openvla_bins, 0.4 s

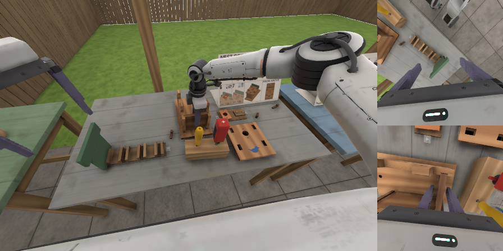R 37 -28 637, 1 62 78, 18 77 -61, 40. L -307 5 298, 0 62 78, -50 68 -54, 128. Base. Head -9 52. Camera 565, 0 -62 -78

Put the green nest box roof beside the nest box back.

128 121 119 128 127 129 80 127 129 131 128 121 120 255 128 128 128 128 128
